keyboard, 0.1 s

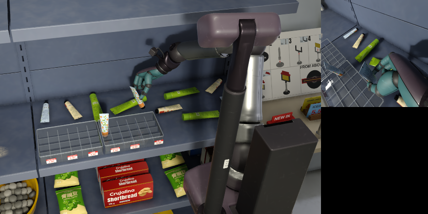R -47 998 1330, -32 76 -57, -68 24 69, 13, tips 15 26 124, 15 62 125, 7 45 63, -10 43 56, -22 42 51. Base. Camera 1967, 3 62 78, 100 -4 0

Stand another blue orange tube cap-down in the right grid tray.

> a16 s17 k2 q8 j3 x13
